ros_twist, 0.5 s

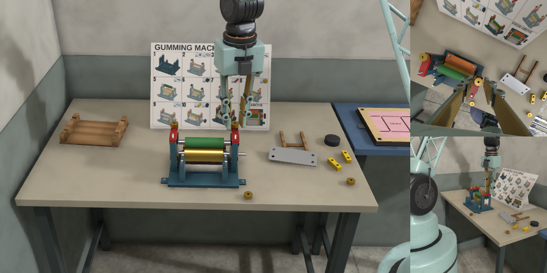R 396 -575 981, 0 0 -100, -96 -29 0, 33. Base. Camera 468 509 1627, 1 -84 -55, -100 -2 1

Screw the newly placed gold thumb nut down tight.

twist: {linear: {x: 0.000, y: 0.000, z: 0.000}, angular: {x: 0.00, y: 0.00, z: 1.55}}
gripper: {position: 0.033}
cmd_vel: {linear: {x: 0.000, y: 0.000}, angular: {z: 0.000}}
